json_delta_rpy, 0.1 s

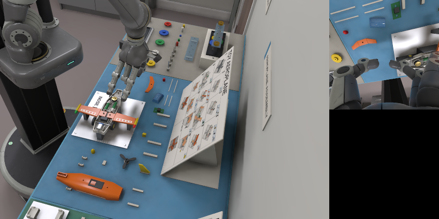R 384 229 85, -1 -1 -100, 21 -98 1, 24, tips 0 -25 158, 30 122 159, 0 23 160, -30 125 157. Base. Camera 1006 -385 887, -40 53 -75, 75 66 7

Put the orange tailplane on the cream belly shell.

{"arm": {"position": {"x": 1.1, "y": 11.4, "z": -2.8}, "rotation": {"roll": -0.1, "pitch": -0.2, "yaw": -10.1}}}
